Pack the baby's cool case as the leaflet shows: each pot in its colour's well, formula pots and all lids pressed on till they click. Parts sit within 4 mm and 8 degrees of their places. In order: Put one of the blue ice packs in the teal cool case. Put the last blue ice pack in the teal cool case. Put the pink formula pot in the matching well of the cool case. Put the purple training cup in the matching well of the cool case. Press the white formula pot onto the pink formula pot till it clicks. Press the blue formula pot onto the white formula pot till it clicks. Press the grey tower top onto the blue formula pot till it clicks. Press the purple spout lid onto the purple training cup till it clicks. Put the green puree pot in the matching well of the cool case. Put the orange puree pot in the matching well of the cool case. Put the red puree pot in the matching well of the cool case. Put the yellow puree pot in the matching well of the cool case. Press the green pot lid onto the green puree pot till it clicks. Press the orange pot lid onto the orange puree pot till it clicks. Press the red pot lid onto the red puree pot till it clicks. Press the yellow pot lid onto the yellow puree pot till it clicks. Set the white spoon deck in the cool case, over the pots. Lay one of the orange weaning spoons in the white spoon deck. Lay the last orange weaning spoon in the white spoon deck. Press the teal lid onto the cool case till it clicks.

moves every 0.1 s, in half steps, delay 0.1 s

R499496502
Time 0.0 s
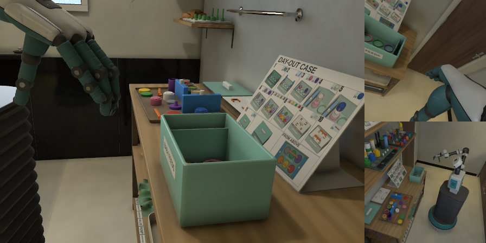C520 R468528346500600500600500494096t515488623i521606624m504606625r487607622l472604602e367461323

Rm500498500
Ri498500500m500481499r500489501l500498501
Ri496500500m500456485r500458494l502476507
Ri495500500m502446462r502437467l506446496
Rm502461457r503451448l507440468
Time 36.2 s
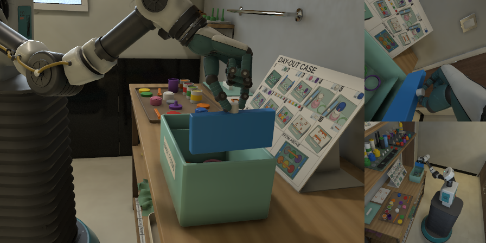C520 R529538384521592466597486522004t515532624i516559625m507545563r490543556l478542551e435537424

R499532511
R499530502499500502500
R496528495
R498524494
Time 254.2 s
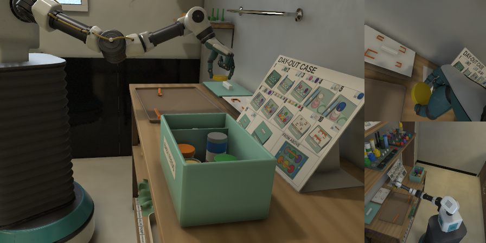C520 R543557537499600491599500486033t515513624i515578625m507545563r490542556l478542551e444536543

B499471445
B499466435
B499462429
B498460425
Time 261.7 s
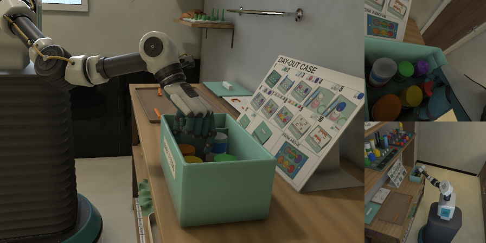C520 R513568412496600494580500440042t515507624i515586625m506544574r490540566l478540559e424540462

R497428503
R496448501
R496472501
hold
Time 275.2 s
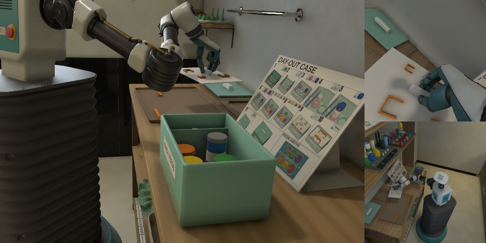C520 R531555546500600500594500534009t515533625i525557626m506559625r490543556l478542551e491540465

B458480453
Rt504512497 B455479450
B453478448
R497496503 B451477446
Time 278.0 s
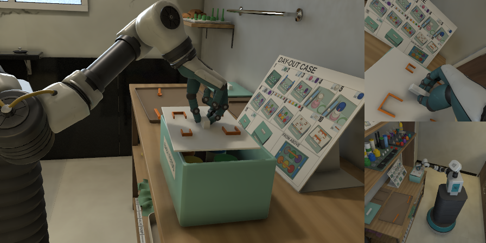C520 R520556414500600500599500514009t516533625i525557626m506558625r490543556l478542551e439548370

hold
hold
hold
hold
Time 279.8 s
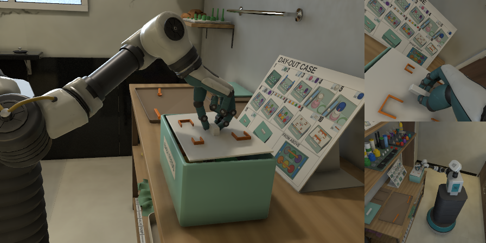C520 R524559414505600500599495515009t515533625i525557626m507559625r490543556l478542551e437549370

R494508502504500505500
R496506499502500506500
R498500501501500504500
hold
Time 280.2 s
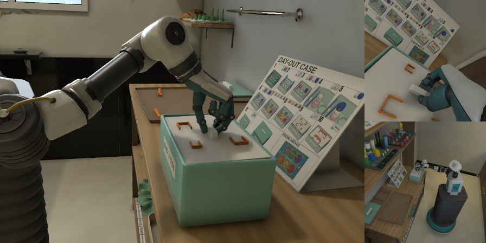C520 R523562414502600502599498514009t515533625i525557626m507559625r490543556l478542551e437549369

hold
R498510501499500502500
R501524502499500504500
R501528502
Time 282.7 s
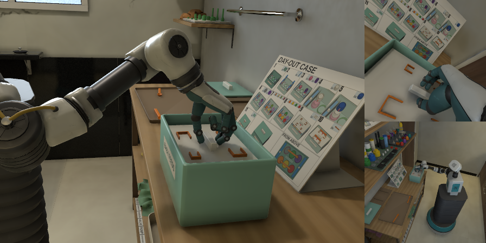C520 R523567414499600502599501514026t515526625i524568626m507567625r490540566l478540559e436552372

R492430500497490503500l501499501
R488448501495482505500
R487476504494474510500
R484498502492468510500
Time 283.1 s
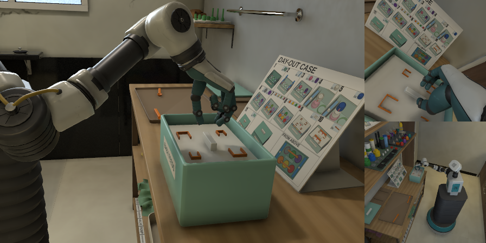C520 R522556414497600499597503523026t515526625i524568626m507567625r490540566l479539560e440547371

R482510503492464510500
R482508503492464510500
R480506503494464510500
R481504505496464509500
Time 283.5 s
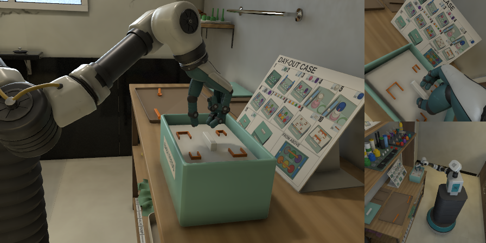C520 R518558414490599492588513546026t515526625i524568626m507567625r490540566l479539560e441544370

R480504503498462507500
R480504503498462507500
R480502501500462506500
R480500503502462506500
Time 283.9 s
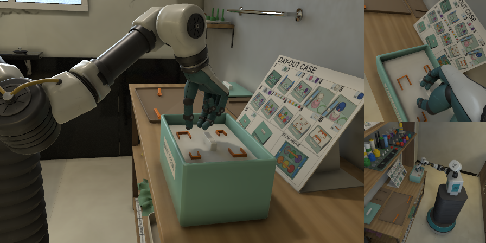C520 R514560414487598487571519568026t515526625i524568626m507567625r490540566l479539560e442542368

R480498503501464504500
R481498505503464503500
R481496505505462503500
R480494503504462501500
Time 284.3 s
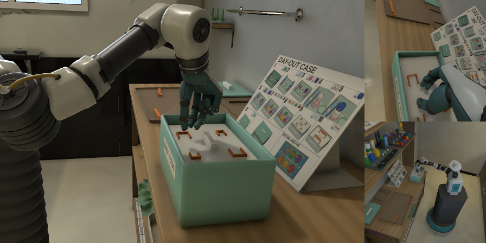C520 R511560415488598485550519585026t515526625i524568626m507567625r490540566l479539560e442540367

R480494503506464500500
R481492505508464500500t500501500i500499500
R481492505510464499500
R481490505510464499500
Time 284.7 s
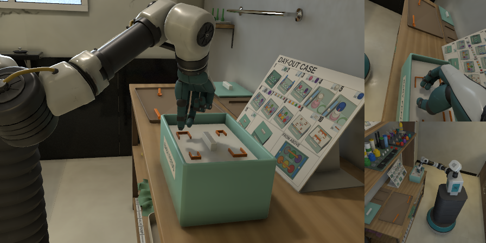C520 R508559416492599487525515596025t515527625i524567626m507567625r490540566l479539560e442537365

R481488505512464499500
R483486507512464497500
R483486507513466496500
R481488507513468496500
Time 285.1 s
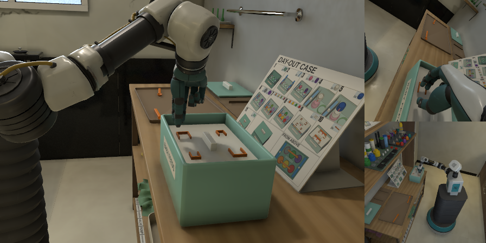C520 R504558417496600494499506600025t515527625i524567626m507567625r490540566l479539560e442535364

R485490506512474497500
R489490505510480497500
R493492504506488498500
hold
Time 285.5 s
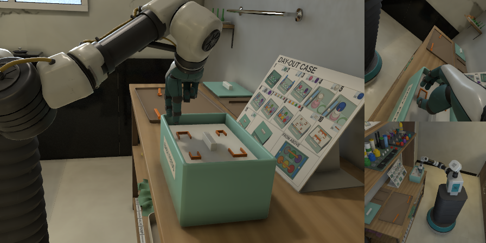C520 R502556419499600501483499599025t515527625i524567626m507567625r490540566l479539560e442533363

hold
hold
B501500502
B504501508
B509502518
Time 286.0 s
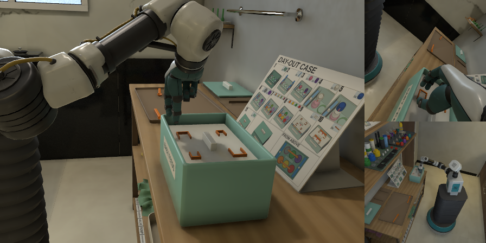C520 R502556419499600502481498598025t515527625i524567626m507567625r490540566l479539560e442533364

B514503528
B519504537
B524506545
B527507553
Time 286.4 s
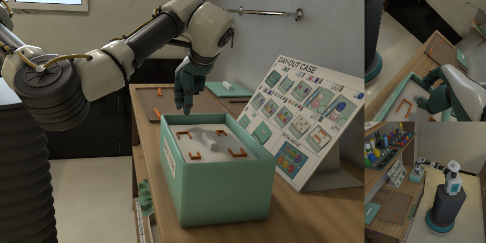C520 R510556437499600502472498596025t515527625i524567626m507567625r490540566l479539560e453533374

B531508562
B534509568
B537510573
B539511576
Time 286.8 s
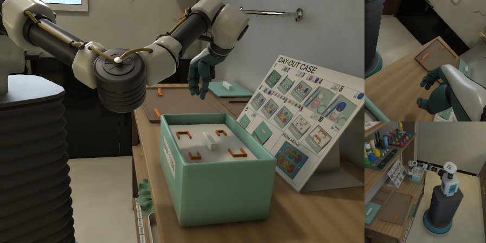C520 R519556469499600501457498590025t515527625i524567626m507567625r490540566l479539560e475533401

B540512581
B542512583
B542512584
B542512583
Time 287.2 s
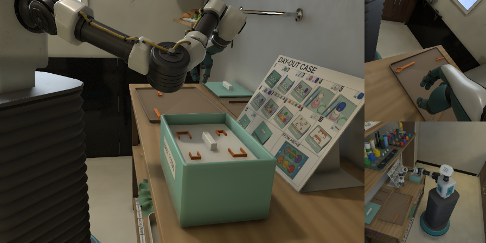C520 R523556526498600501435498576025t515527625i524567626m507567625r490540566l479539560e496533442

B542512584
B540511580
B538511576
B535510571
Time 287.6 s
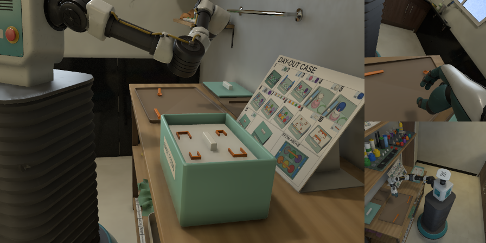C520 R514556577498600500419498558025t515527625i524567626m507567625r490540566l479539560e507533489

B533509566
B530508560
B527506553
B522505544
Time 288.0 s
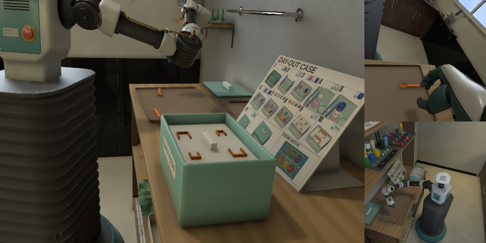C520 R498556613498600500409498542025t515527625i524567626m507567625r490540566l479539560e508533528

B518504535
R498496494 B513503526
B508502516
hold
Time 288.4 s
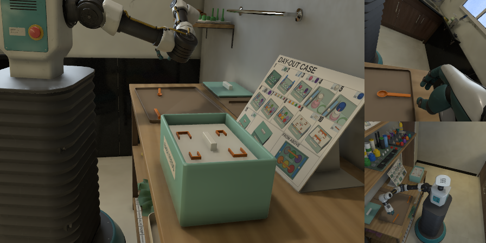C520 R488556630498600500406498534024t515527625i524567626m507567625r490540566l479539560e505532549

hold
hold
R494522493500490500500 B500500500
R490548492500480500500
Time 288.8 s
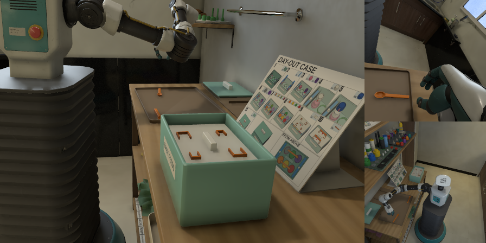C520 R487556631498600500405498532024t515527625i524567626m507567625r490540566l479539560e505532551

R487568489500472500500
R488576487500466500500
R487578485500466500500
R487574485502468499500
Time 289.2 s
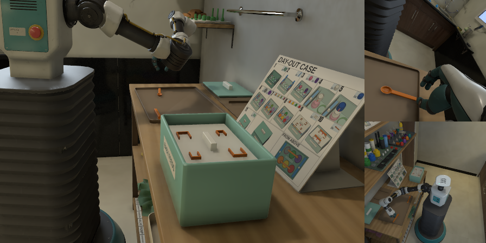C520 R484572629498600500401498511024t515527625i524567626m507567625r490540566l479539560e500541554

R488562487502474499500
R491546490500480500500
R494522493499488498500
hold
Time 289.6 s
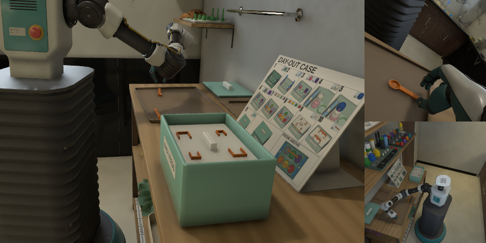C520 R483584627498600500400498494024t515527625i524567626m507567625r490540566l479539560e494550556

hold
R499524498
R500550500
R496552501
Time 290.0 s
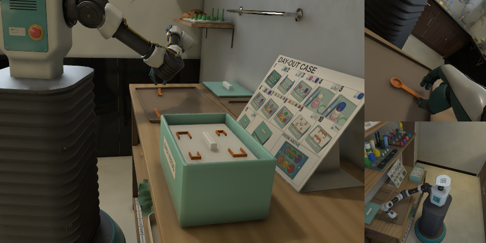C520 R483588627498600500400498493024t515527625i524567626m507567625r490540566l479539560e493552556

R498536501
R498516499
hold
hold
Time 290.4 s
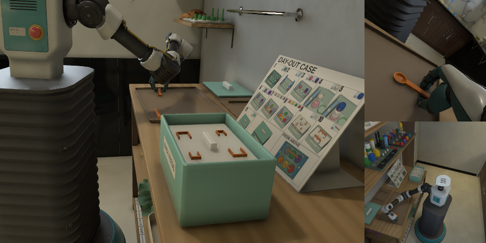C520 R483595627498600500400498493024t515527625i524567626m507567625r490540566l479539560e490556556

Rt500506500i500493500m500495500
hold
Rt500506500i500493500m500494500
Rt500505500i500493500m500494500
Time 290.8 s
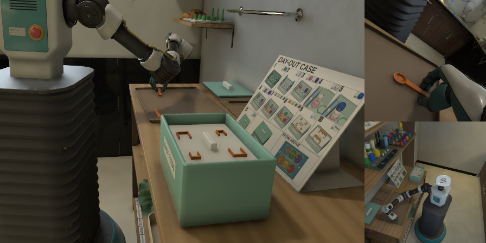C520 R483595627499600500400499493016t515531625i524562626m507563626r490540566l479539560e490556556

Rt499505500i500493500m500494500
Rt500501500i500498499m500494500
Rt500504498i499495498m499498499
Rt501510497i499494498m499498498r500500498l500501498
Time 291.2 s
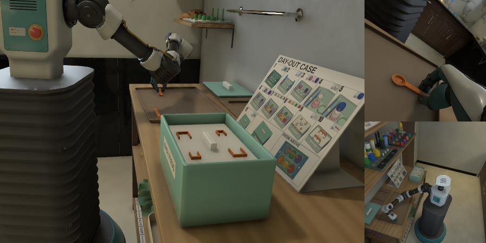C520 R483595627499600500400499493009t515533625i524557626m507557626r490540566l479539560e490556556

Rt501512497m499498498r500500497l500500497
Rt501511497r500500497l501500497
Rt501509497m500496498r500500497l501500497
Rr500500497
